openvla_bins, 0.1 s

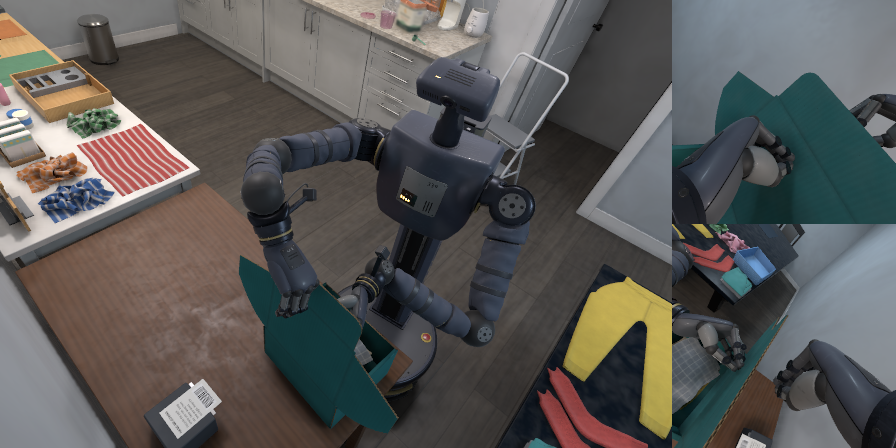R -82 149 758, -22 76 61, 72 55 -43, 0, tips 14 39 124, 21 48 125, 4 49 125, -13 51 121, -28 53 109. L -35 207 849, -93 14 -35, -34 -70 63, 0, tips 13 -39 124, 21 -48 125, 4 -50 125, -12 -51 121, -28 -53 109. Base. Camera 1057, 11 -70 -71

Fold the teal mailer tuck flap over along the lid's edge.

128 129 126 128 128 128 0 128 128 128 128 128 128 128 128 128 128 128 128 128 128 128 126 128 126 128 127 131 0 128 128 128 128 128 128 128 128 128 128 128 128 128 128 128 128 128 128
